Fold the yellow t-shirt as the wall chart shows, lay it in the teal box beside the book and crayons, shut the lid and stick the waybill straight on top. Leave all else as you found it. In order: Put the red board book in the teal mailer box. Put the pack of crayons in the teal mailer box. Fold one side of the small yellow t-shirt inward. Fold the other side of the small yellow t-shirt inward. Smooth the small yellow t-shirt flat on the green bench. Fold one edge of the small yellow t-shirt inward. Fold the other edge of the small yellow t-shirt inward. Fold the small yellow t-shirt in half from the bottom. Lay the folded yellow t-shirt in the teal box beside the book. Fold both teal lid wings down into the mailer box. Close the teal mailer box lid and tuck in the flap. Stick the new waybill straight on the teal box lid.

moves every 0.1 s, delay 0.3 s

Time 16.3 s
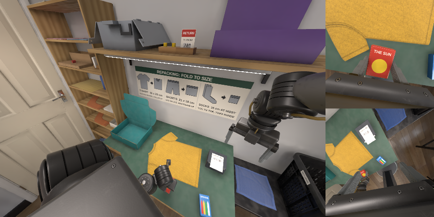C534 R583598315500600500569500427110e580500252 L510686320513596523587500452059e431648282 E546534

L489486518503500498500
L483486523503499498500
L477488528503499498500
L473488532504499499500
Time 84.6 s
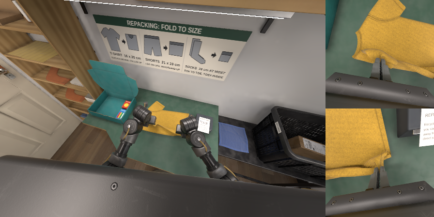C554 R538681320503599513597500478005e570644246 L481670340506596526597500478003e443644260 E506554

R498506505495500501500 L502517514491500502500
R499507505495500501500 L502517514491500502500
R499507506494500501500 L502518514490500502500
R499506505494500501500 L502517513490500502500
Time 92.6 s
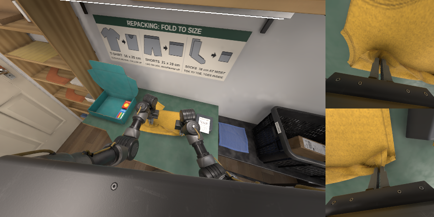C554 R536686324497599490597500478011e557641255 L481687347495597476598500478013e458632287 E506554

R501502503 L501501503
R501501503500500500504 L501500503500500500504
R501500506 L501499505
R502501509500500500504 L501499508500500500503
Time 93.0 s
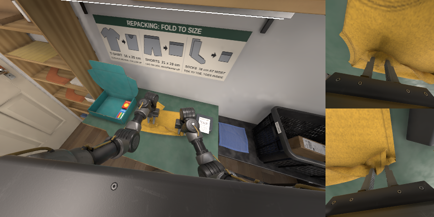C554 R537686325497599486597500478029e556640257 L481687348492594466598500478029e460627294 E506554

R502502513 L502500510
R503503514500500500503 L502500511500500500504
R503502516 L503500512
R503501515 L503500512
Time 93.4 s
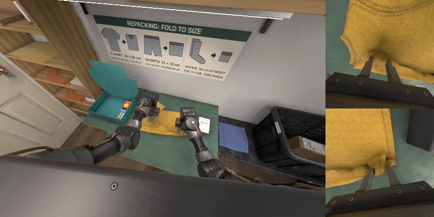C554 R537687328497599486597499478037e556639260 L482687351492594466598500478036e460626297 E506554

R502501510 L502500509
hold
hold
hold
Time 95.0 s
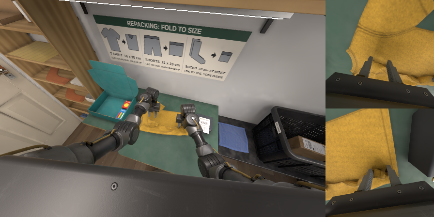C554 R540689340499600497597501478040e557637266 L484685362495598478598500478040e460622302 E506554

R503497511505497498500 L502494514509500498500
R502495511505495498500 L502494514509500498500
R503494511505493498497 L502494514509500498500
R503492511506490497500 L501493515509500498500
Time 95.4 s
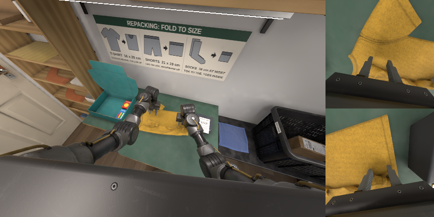C554 R541688344501600505598500478040e559637266 L484683367497599488598500478040e459623302 E506554

R503491511505488497500 L502493515509500498500
R503491510505487497500 L502493515508500498500
R503491510504487497500 L502494515508500498500
R503492509504486497500 L502494515508500499500
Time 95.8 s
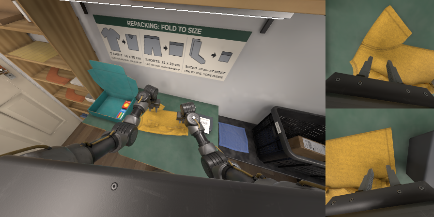C554 R542686348504599512599497489037e561637267 L485681373500600500598500478040e457624301 E506554

R503492510503485497500 L502495514508500499500
R503494509502485498500 L502496512507500499500
R502496509501486498500 L501498511505500499500e494498504
R502498508500487498500 L501499510504500499500
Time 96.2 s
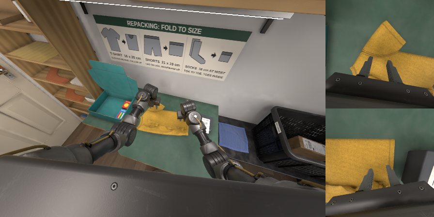C554 R543682353505598519599493509037e564636269 L486678379502599512598500478040e455624301 E506554

R502499508500487498497 L501499510504500499500
R502500508500487499500 L502500509504500499500
R502500507500487499500 L502500510504500499500
R503500507500487498500 L501500509504500499500
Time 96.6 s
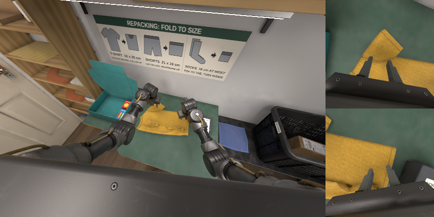C554 R544681356505598520596490525037e564636270 L487678383504598517598500478040e454623303 E506554

R502500507500487498500 L501500509504500499500
R502500507499486498500 L501501508503500499500
R502500507499486498500 L501500509503500499500
R502500507499486498500 L501500508503500499500
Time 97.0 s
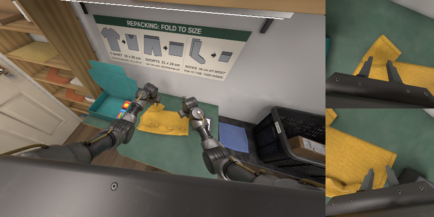C554 R545681358503598521590488542034e563635272 L487678386505597523598500478040e453622304 E506554

R502500507499486498500 L501501508503500499500
R501499507499485498500 L501502507503500500500
R502500506499485498500 L501501508503500500500
R502501506499485498500 L501501507
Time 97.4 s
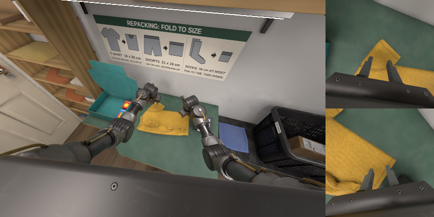C554 R546682361502598520581487558034e563633275 L488678390506596526598500478040e453622305 E506554

R502501506499485498497 L501502507502500499500
R502500506499485497500 L502503506502501499500
R502500505498484497500 L502503506502501499500
R502500505498484497500 L501503505502500500500
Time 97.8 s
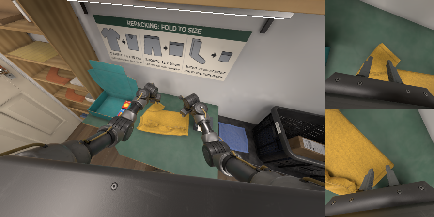C554 R547682364501598518567486573034e564631278 L488679393506595529598500478040e453620306 E506554

R501501505497484497500 L501504505
R501501504497484497500 L501505504501500500500
R501501505498483497500 L501504505501500499500
R501501504498483496500 L500505503
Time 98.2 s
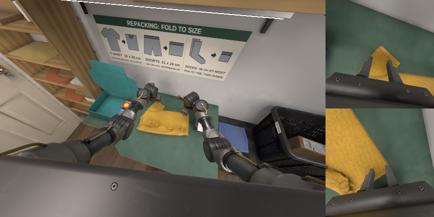C554 R547682366501599516550486586031e564629282 L489680395507595532597500477040e453619307 E506554

R502501504497484496500 L500505503501500500500
R501501502498490497500 L500504501
R500500501499496499500
R500500499500499500500
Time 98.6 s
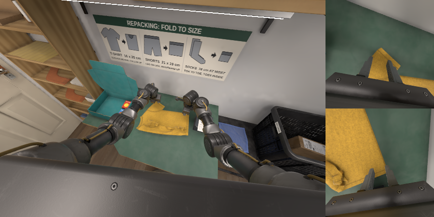C554 R548682367503599512526487596031e565624288 L489682396508594533597500478040e453618309 E506554

hold
hold
R501506500497500501500 L500506502498500500500
R501513500494500501500 L499512503496500501500
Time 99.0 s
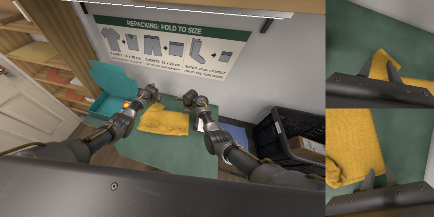C554 R548682368503599512522488597031e566624289 L489683397508594533597500478040e453617309 E506554

R502516500492500502500 L499514505495500501500
R502514500493500502500 L499513504496500501500
R502511500495500501500 L499510503
R501510499496500500500 L499509500498500500500
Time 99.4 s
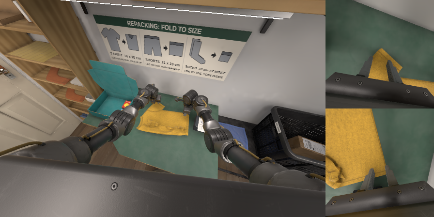C554 R549685368502600507522493597031e565622291 L489685398507595530597500477040e455615312 E506554

R500507499 L499507499
R500507499 L500506500
R500505500 L500506500
R501504500 L500504500
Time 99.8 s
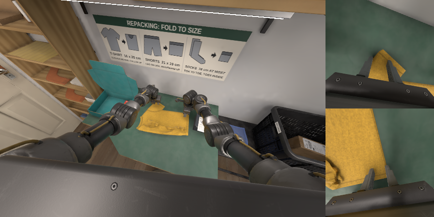C554 R549690368500600500522500598031e565617296 L489690398506596527597500477040e458608317 E506554

hold
R500501500
hold
hold
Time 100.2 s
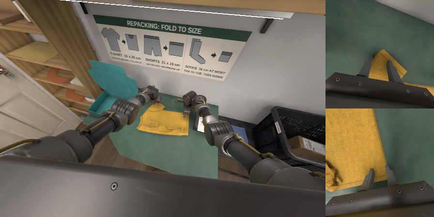C554 R549692368500600500522500598031e565616297 L489691399507596527597500478040e460603319 E506554

R500501500500500500497 L500502499500500501496
R500502499500500500494 L501502499500500501492
hold
R500501499
hold
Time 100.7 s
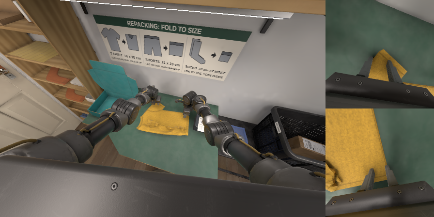C554 R549692368500600500522500598028e565616297 L489691399506596527597500478036e460603319 E506554

hold
hold
R500501500500500500497 L501502499500500500497
R500501499
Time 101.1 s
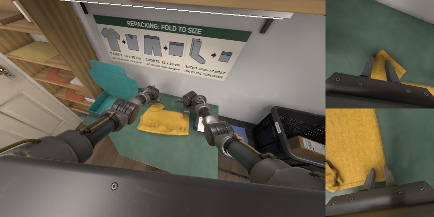C554 R549692367500600500522500598025e565617296 L489691399506596527597500478031e461603320 E506554

L501502499500500500497
R500502499500500500496
hold
R500501500500500500503
hold
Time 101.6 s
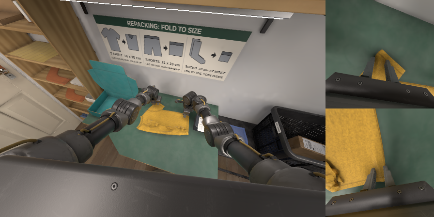C554 R549692367500600500522500598020e565617296 L489691399506596527597500478028e461603319 E506554

hold
hold
hold
hold
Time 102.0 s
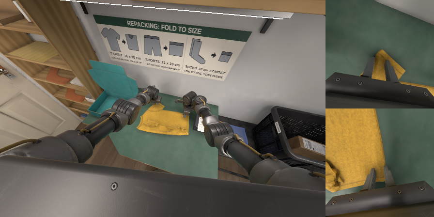C554 R549692367500600500522500598023e565617296 L489691399506596527597500478028e461603319 E506554

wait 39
R500501500500500500497 L500502499500500500496
hold
R500502499
hold
hold
hold
R500501499500500500497 L500502499499500500496
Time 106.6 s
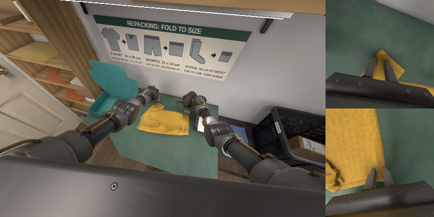C554 R549692367500600500522500598020e565618296 L489691399506596527597500477024e461604319 E506554

L501502499
R500502499500500500497 L501502499500500501496
hold
L500502499500500500500
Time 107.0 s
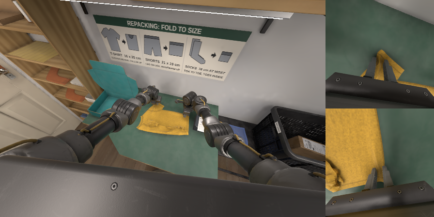C554 R549692367500600500522500598017e565618295 L490691398507596526597499478020e461602320 E506554

hold
R500501499500500500497 L500502499499500500496
hold
R500502498500500500495 L500502500500500500494
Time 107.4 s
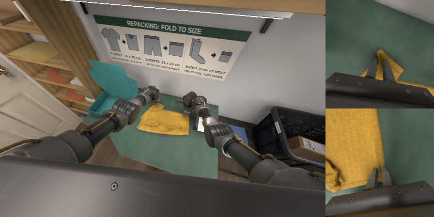C554 R549692366500600500522500597014e565618295 L490691398506596527597500477016e461603319 E506554

R499501497500500500495 L501502499500500500494
R499501496 L501502499500500500495
R499501497
R500502498 L501502499
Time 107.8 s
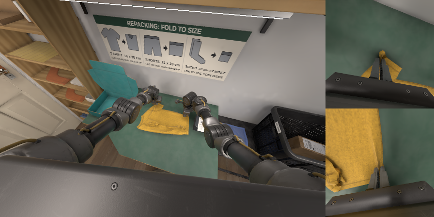C554 R549692366500600500522500597005e565619295 L490691398507596527597500477004e462602320 E506554

hold
hold
hold
R500499498501500500500 L498498497501499500500
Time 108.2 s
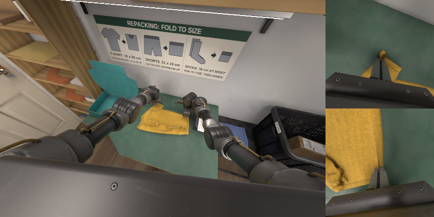C554 R548692365500600500522500597005e565620293 L491691398507596527597500477003e462602320 E506554

R500497497503500499500 L498494492503500500500
R499495495505500499500 L497490486505500499500e470548468
R498493495506500499500 L497486483506501499500e473540468
R498493494506500499500 L496485482507500499500e476534469
R499494494507500498500 L496486482507500499500e479531470
